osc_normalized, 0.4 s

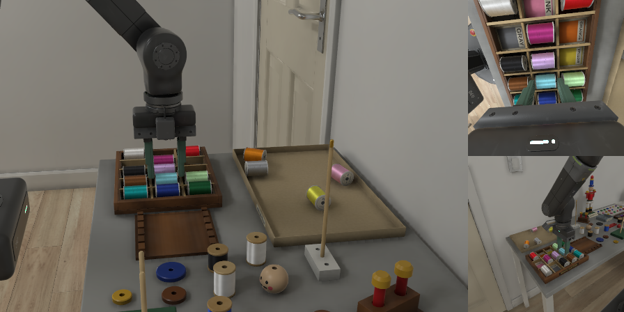R 444 -18 48, 0 0 -100, 100 -4 0, 45. Base. Camera 357 -985 471, 20 90 -38, 98 -22 1

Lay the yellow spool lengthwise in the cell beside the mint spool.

[0.279, -0.122, 0.152, 0.000, -0.001, -0.409, 0.07, 0.000, 0.000, 0.000]
